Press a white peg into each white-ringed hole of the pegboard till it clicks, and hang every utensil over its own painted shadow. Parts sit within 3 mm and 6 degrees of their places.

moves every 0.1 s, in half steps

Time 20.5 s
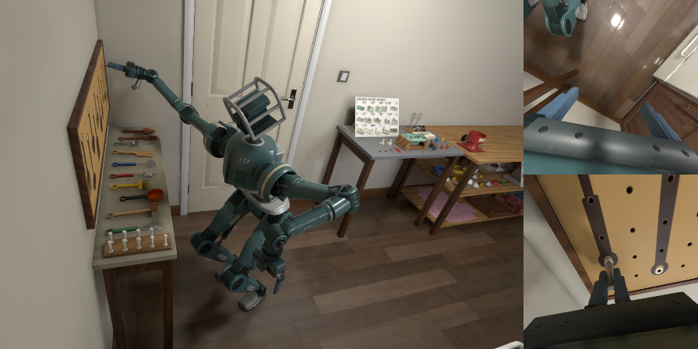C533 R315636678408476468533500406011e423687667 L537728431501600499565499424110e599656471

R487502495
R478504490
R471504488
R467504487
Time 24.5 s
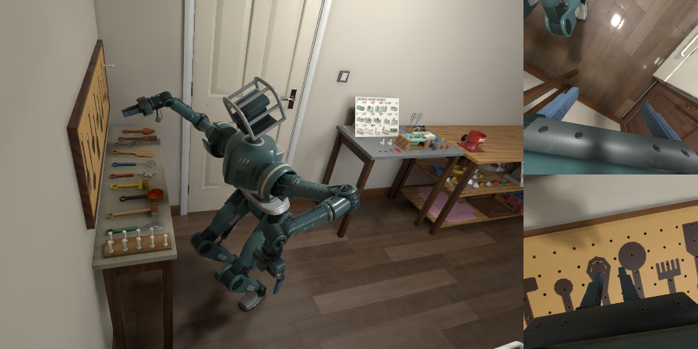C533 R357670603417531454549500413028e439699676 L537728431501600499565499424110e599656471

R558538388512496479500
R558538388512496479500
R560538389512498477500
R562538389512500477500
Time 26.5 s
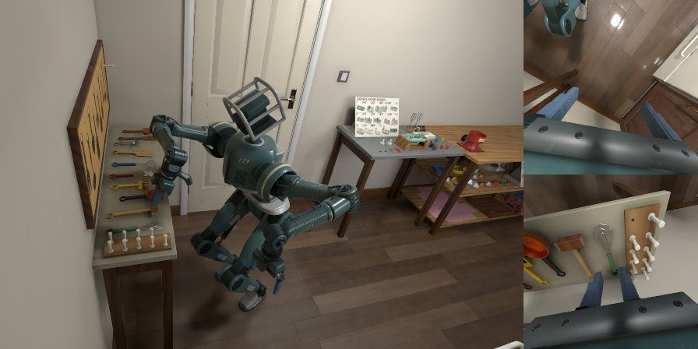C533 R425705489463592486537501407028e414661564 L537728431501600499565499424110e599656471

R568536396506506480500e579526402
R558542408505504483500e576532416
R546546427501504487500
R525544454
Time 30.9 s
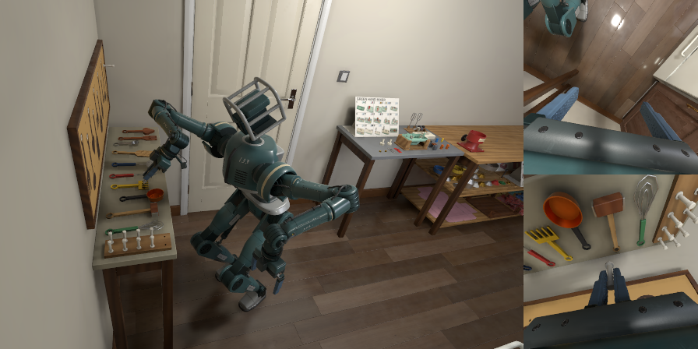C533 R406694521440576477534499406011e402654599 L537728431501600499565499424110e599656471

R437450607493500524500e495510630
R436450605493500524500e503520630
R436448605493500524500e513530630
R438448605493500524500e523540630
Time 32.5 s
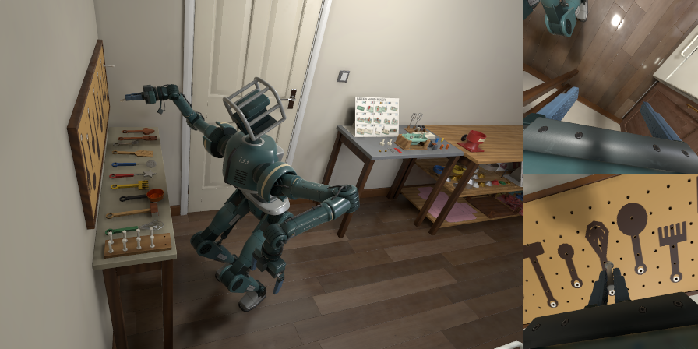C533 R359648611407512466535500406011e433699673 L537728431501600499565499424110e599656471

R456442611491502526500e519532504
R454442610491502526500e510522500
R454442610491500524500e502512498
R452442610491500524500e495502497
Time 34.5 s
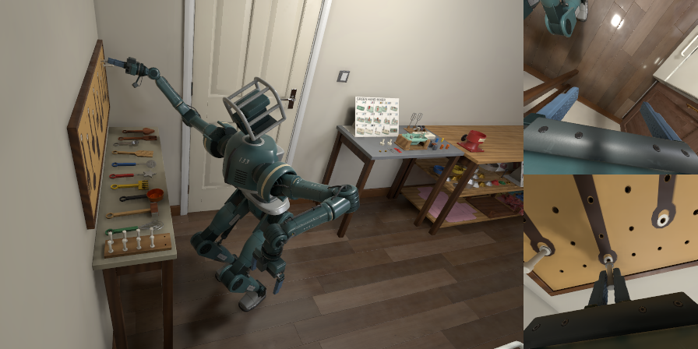C533 R324623655409474468533500406011e426692669 L537728431501600499565499424110e599656471

R489502496
R491500498
R493500497
hold
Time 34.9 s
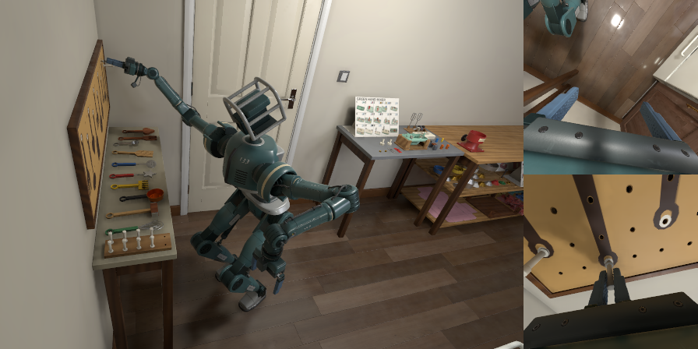C533 R323623655409474468533500406011e425691669 L537728431501600499565499424110e599656471

hold
R487502495
R476504493
R471504490
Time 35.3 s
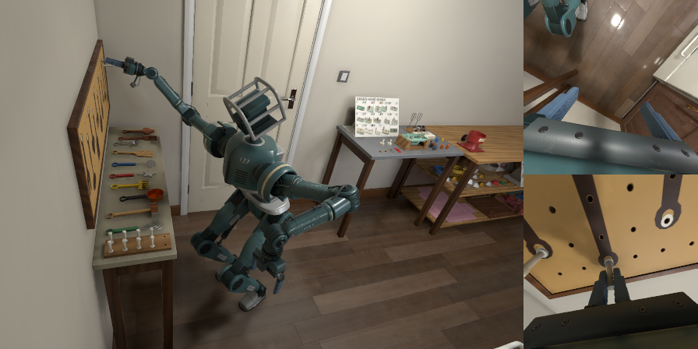C533 R322623654409474468533500406011e425690669 L538728431500600499565499424110e599656471

R465506487
R462508484
R462510484
R468510486
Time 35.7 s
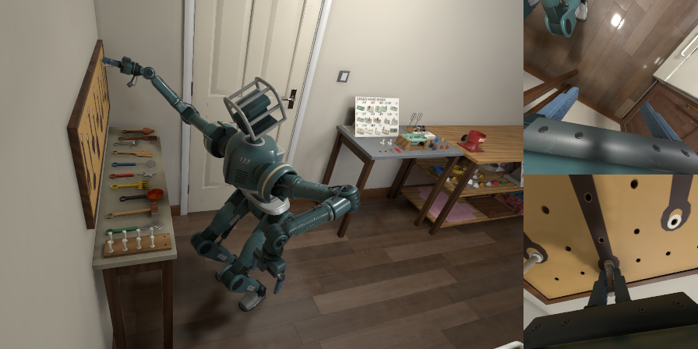C533 R318623653409473468533500406012e424688667 L538728431500600499565499424110e599656471

R478508492
R491506496
R504504499
R506502501
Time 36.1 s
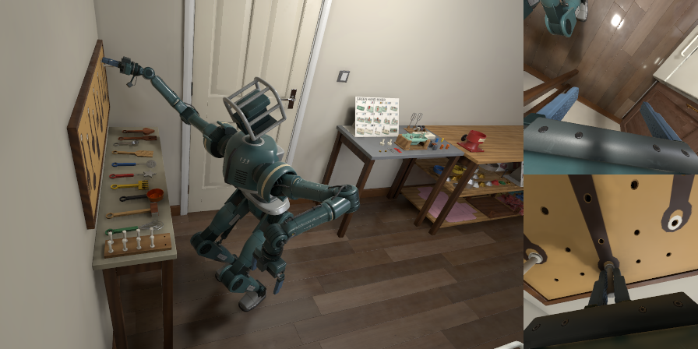C533 R318623653409473469533500405011e424688668 L537728431501600499565499424110e599656471

R504500499502500498500
R504500499
hold
R504500499500500500517
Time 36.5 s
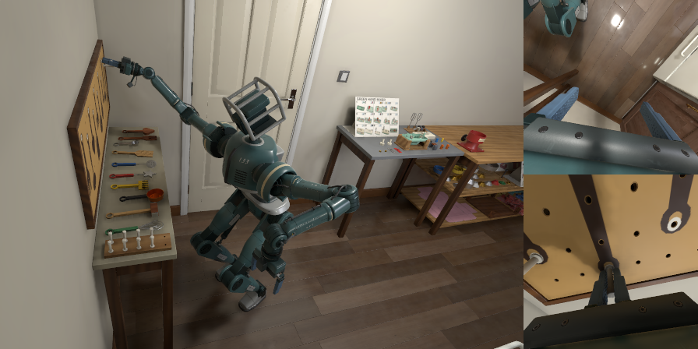C533 R318623653409474469532500405011e424688668 L537728431501600499565499424110e599656471

R502500500
R500500498
hold
hold
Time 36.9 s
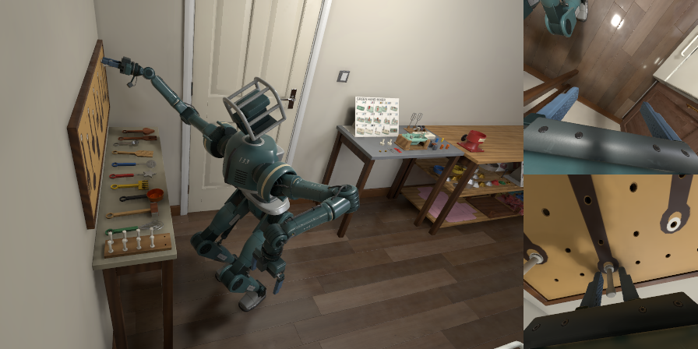C533 R318623653408474469532500405028e424688668 L537728431501600499565499424110e599656471

hold
hold
hold
R511510504
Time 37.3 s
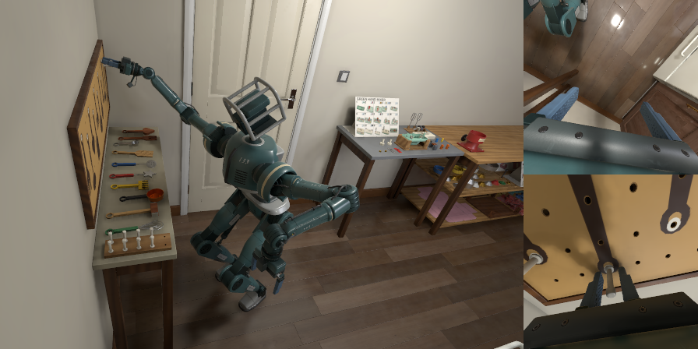C533 R318623653408475469532500405028e424688668 L537728431501600499565499424110e599656471

R522522508
R537536513
R547544509502498498500e534556515
R553550491503498495500
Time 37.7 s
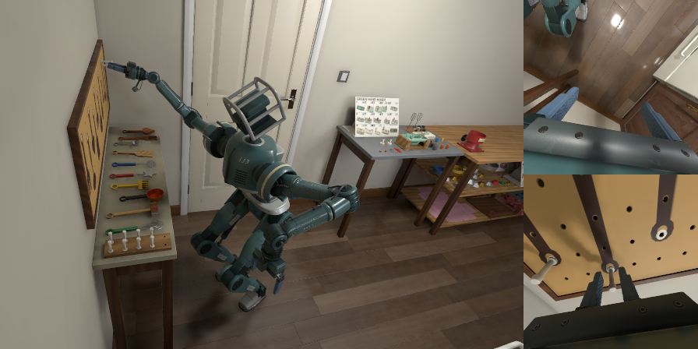C533 R325630655408475469532500405028e429696671 L537728431501600499565499424110e599656471

R554550464502498491500
R555552431506498482500
R556552406508498478500e527520511
R555550394509498476500e513510505
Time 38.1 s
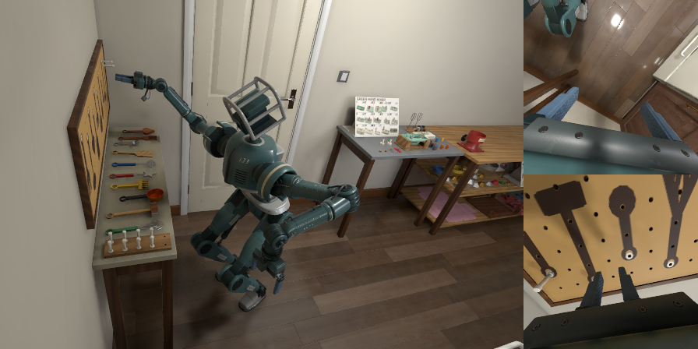C533 R337641642407486467533500406028e437704674 L537728431501600499565499424110e599656471

R550548389511496473500e500496502
R548546388510496471500e489484498
R547546386510498471500
R547544386509498474500
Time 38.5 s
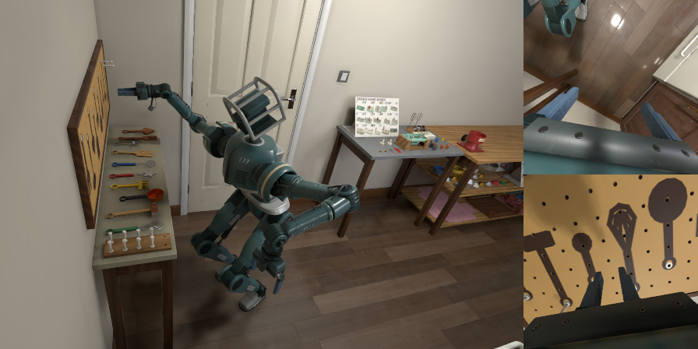C533 R347650619407507465535500406028e435702674 L537728431501600499565499424110e599656471

R548546388509498474500
R550546389511498473500
R550548389511498473500
R550550389511498473500
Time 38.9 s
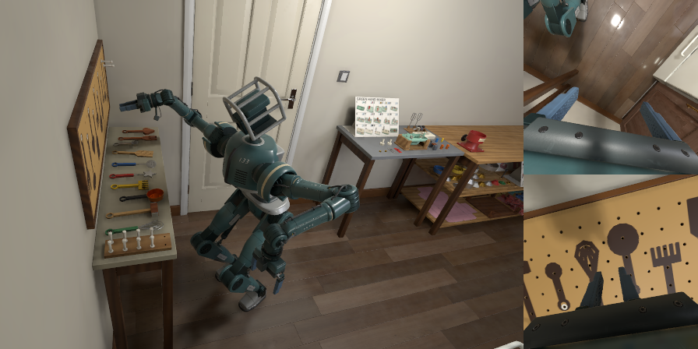C533 R358660595410526465536500407028e427691670 L537728431501600499565499424110e599656471

R551550391511498473500
R553550393511498473500
R555550392509498476500
R555550392509500476500e444424420
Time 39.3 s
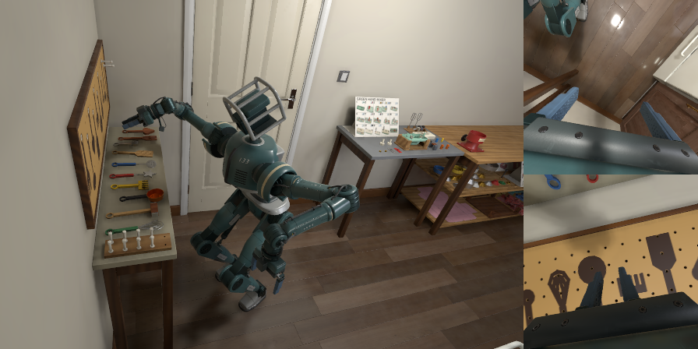C533 R369670572417545467537500407028e415678658 L537728431501600499565499424110e599656471

R555550394511500473500
R556546396511500475500
R557550394511500473500
R557548394509500474500e469446384
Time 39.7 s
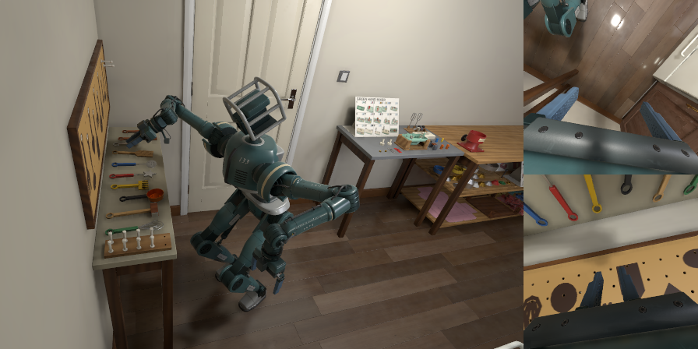C533 R380681550427562472537500407028e405663637 L537728431501600499565499424110e599656471

R557546394509500476500e479454380
R560546395509500476500e488464376
R560544395509500476500
R561542393509500476500
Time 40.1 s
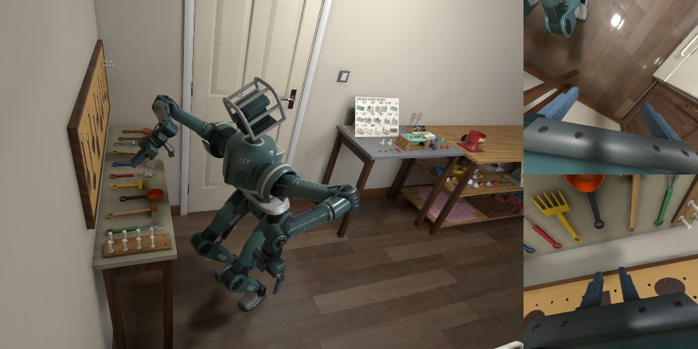C533 R393690528439576477536500407028e402655611 L537728431501600499565499424110e599656471

R561540393509502476500
R563538393507502476500e519500377
R563536393507500476500e529504384
R561538393507500476500e535514384
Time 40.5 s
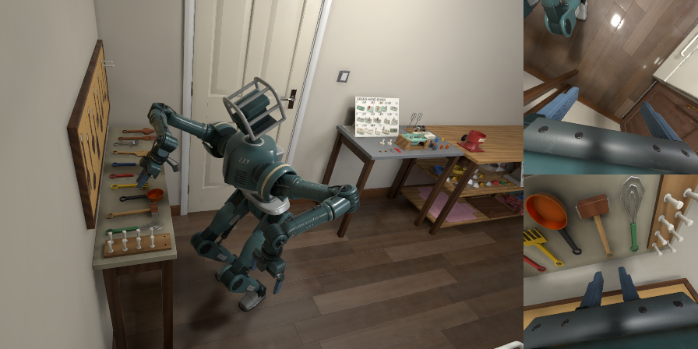C533 R406699505453587483534500406028e406655584 L537728431501600499565499424110e599656471

R561540393507502476500e542524387
R560544395507502476500e549530392
R559548400507500476500e555536401
R550550416506500480500
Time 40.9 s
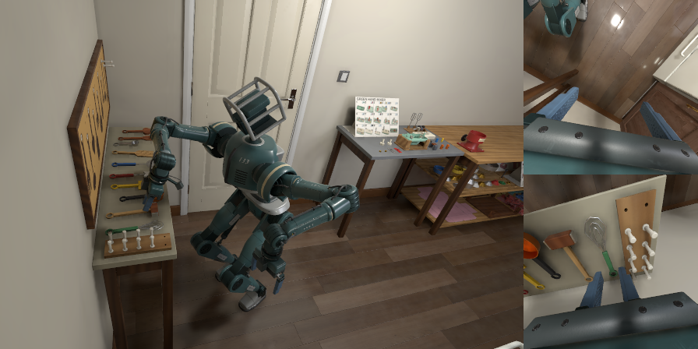C533 R419708483469594490533500406028e416661561 L537728431501600499565499424110e599656471

R537552435503500487500
R522546459501500494500
R508538478499500496500
R501520494
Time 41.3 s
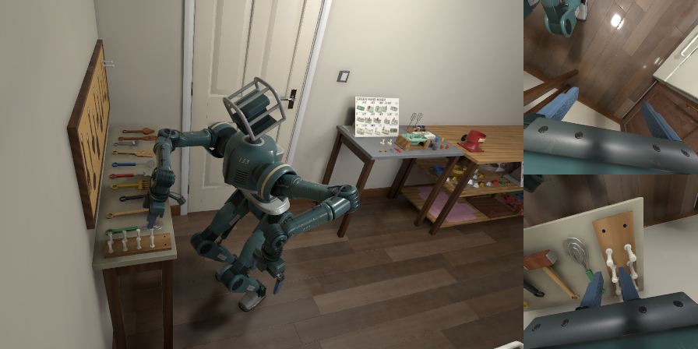C533 R425718473476597492533500405028e423668551 L537728431501600499565499424110e599656471

hold
R500500500
hold
R500502500
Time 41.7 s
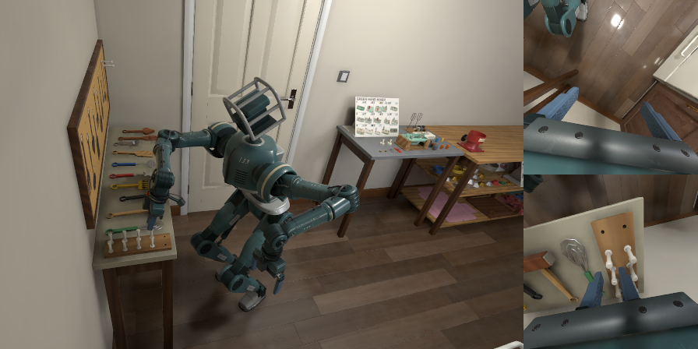C533 R424719473476597492533500406028e422668551 L537728431501600499565499424110e599656471

R500512500
R498526500
R498540500
R498546500
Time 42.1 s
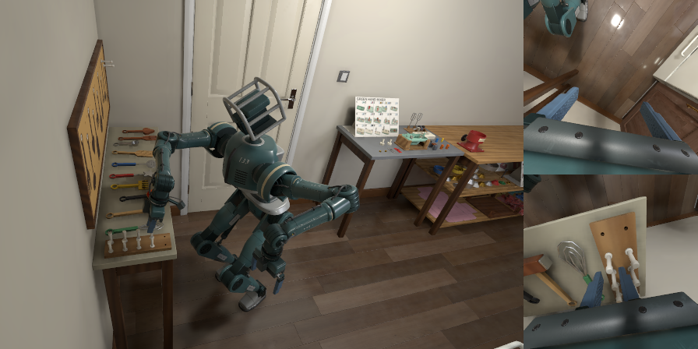C533 R424723473476597491533500406028e422671551 L537728431501600499565499424110e599656471

R500542500
R500534500
R500518500
hold
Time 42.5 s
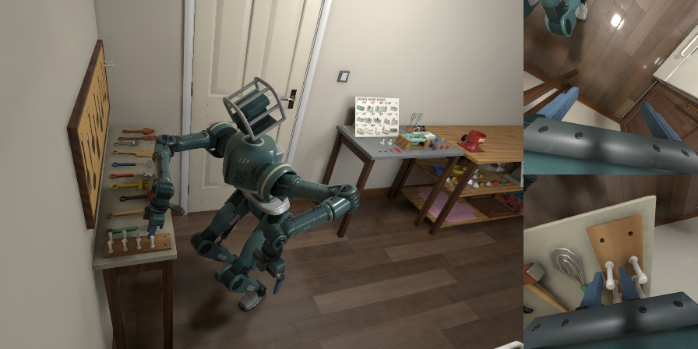C533 R424731473476597492533500406028e421675551 L537728431501600499565499424110e599656471

hold
R500500500500500500472
hold
hold
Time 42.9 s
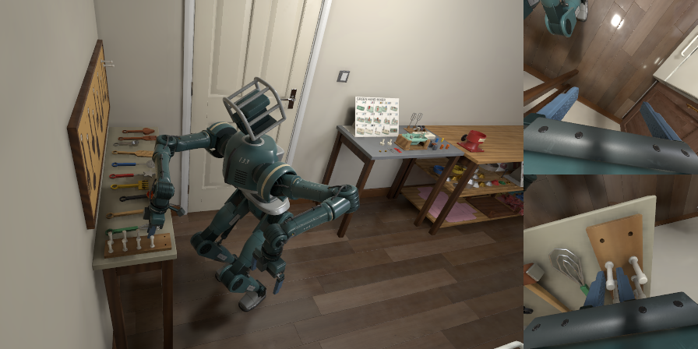C533 R424731473476597492533500406016e421675551 L537728431501600499565499424110e599656471

hold
hold
hold
hold
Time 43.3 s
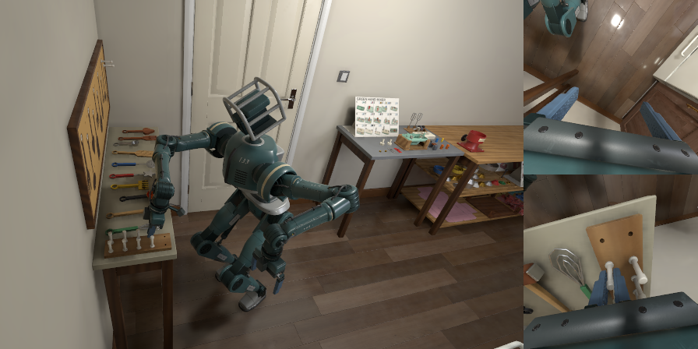C533 R424731473476597492533500406011e421675551 L537728431501600499565499424110e599656471

hold
R500488500e502484502
R500476500e504480499
R498462502498500502500
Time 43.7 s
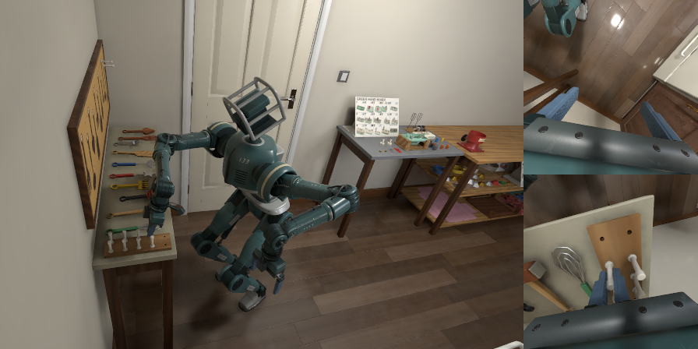C533 R424728473476597491533500406011e421672551 L537728431501600499565499424110e599656471

R494456509499500504500
R480444531498502509500
R467438556497502513500
R452438582494502520500
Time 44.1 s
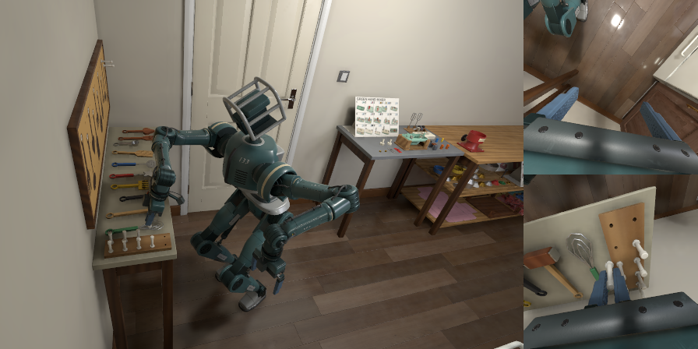C533 R422719477471595490532500405011e417666557 L537728431501600499565499424110e599656471

R443442598491504526500e447450597
R439448607492504528500e453452606
R438452611492504530500e460460611
R436456612492504530500e467470613
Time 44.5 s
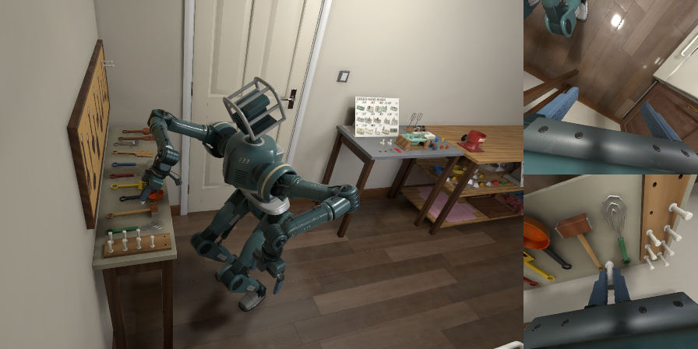C533 R408706501452586484530499405011e407657579 L537728431501600499565499424110e599656471

R436454612492504530500e473478616
R436452612492502528500e480486621
R438450611494502528500e489492623
R438448611494502530500e497500623
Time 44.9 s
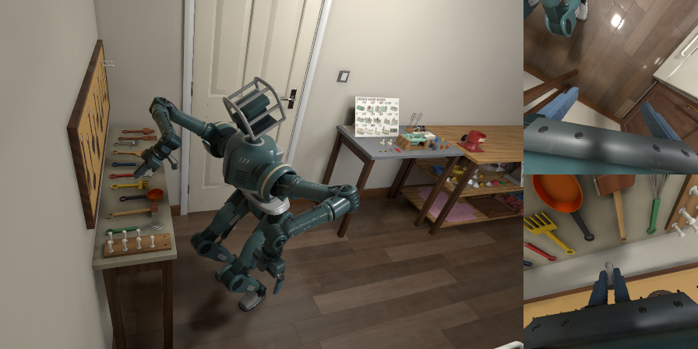C533 R395696524435573480529499404011e402653605 L537728431501600499565499424110e599656471

R439446609492504530500e504512624
R441444608492502530500e510524627
R443442608492502530500e518534625
R445440608492502530500e526546625
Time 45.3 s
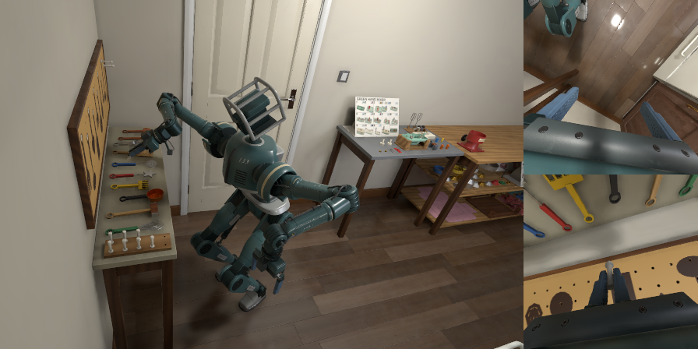C533 R383684547420555476528500404011e404658631 L537728431501600499565499424110e599656471

R445440608492502530500
R447440609492500530500
R449438609492500530500
R453436608492500530500
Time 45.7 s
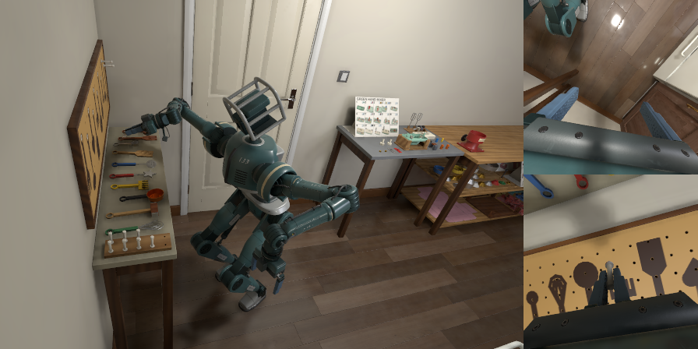C533 R373673567411538474528500404011e413674656 L537728431501600499565499424110e599656471

R454436610490498531500
R456438611490498531500
R458438613490498531500e567594547
R460438611490498529500e560586532
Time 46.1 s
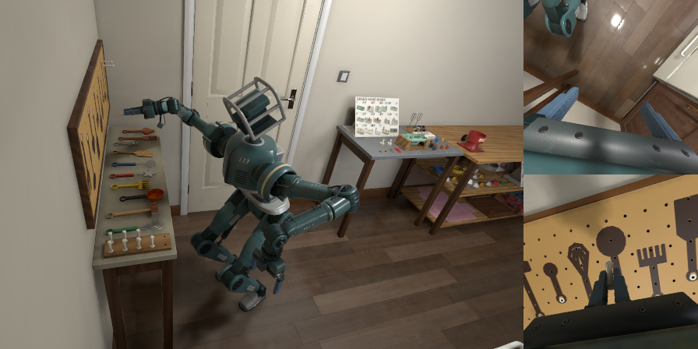C533 R363658593405513471529500404011e427694670 L537728431501600499565499424110e599656471

R460440611490498529500e554576521
R458440613492498530500e546564513
R458440613492498530500e536550507
R456442609490498529500e525534503
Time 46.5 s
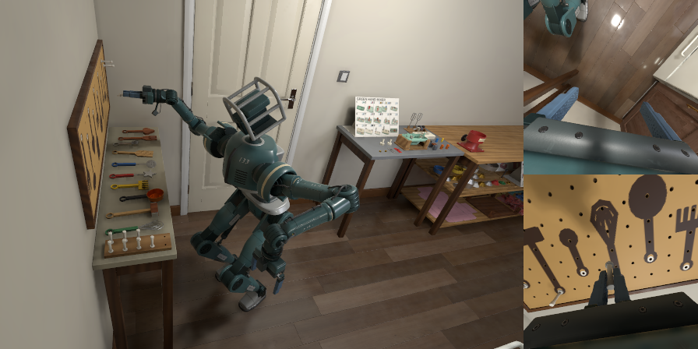C533 R354645617405492469531500405011e437707673 L537728431501600499565499424110e599656471

R452446600489498527500e513518501
R444458575492498522500e498502498
R442470547497498515500
R451484519497500507500
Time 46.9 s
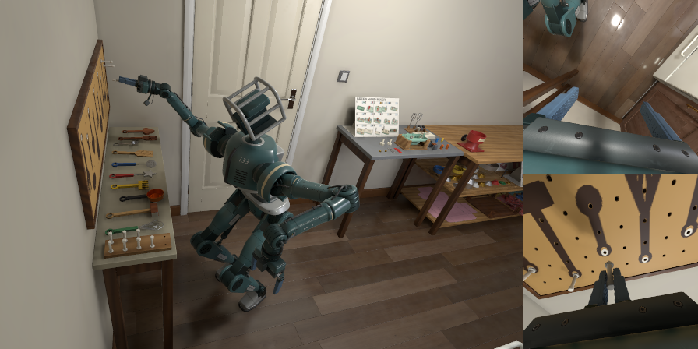C533 R343636634409475468533500406011e437708673 L537728431501600499565499424110e599656471

R461496500
R478500494
R491500496500500500500
R500500498
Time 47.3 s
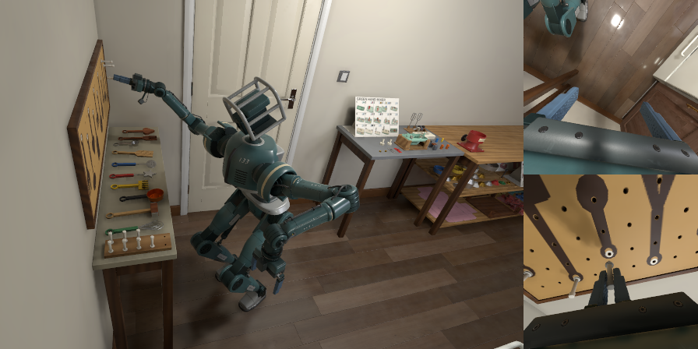C533 R338636634409474469533499405011e435705672 L537728431501600499565499424110e599656471

hold
R498500498
R486500493502500500500
R475500487504500499500
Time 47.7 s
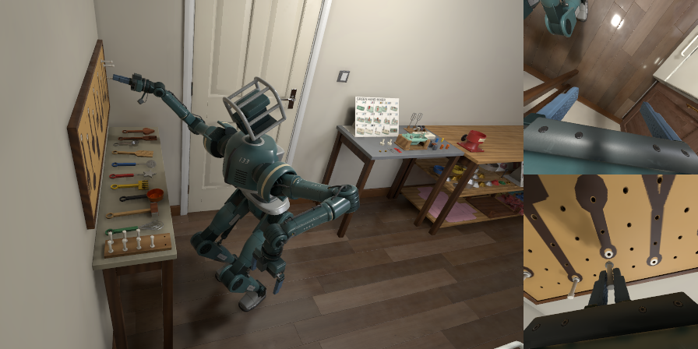C533 R337636633409474468533500406011e434704672 L537728431501600499565499424110e599656471

R473502489
R480500492
R487500495
R489500496
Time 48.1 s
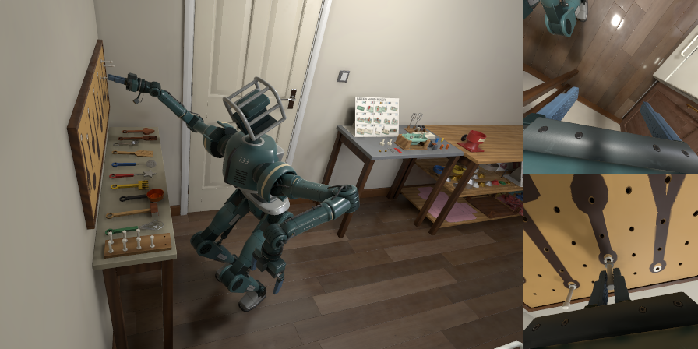C533 R332636631409475468533501405011e432701672 L537728431501600499565499424110e599656471

R489500496
R491500498
R493500497
hold
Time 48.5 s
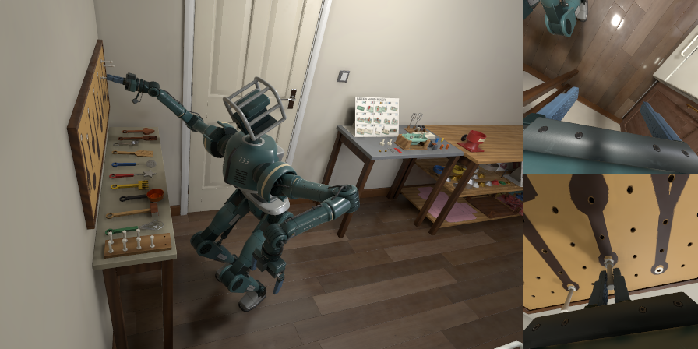C533 R331636631409475468533501405011e431700672 L537728431501600499565499424110e599656471

hold
hold
R487502495
R478504492
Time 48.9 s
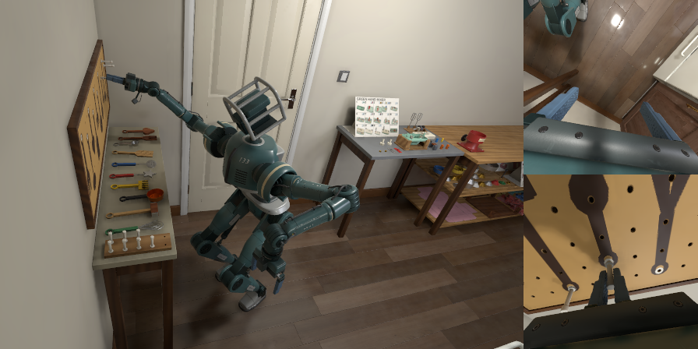C533 R331636631409475468533501405011e431700671 L537728431501600499565499424110e599656471

R471504490
R465506487
R462508485502500498500
R463510487
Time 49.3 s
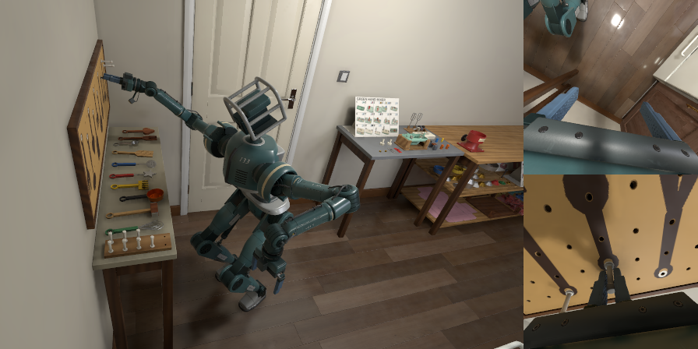C533 R327635629409474468533501405012e429697671 L538728431500600499565499424110e599656471

R469508488
R478508492
R491506496
R504504501
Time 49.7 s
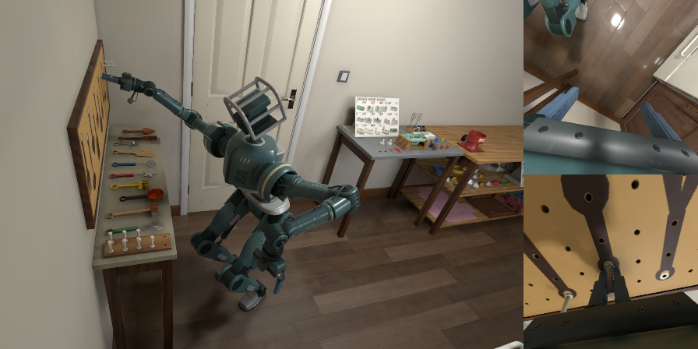C533 R326635629409474468533501406011e429697671 L538728431500600499565499424110e599656471

R506502501e500510498
hold
hold
hold
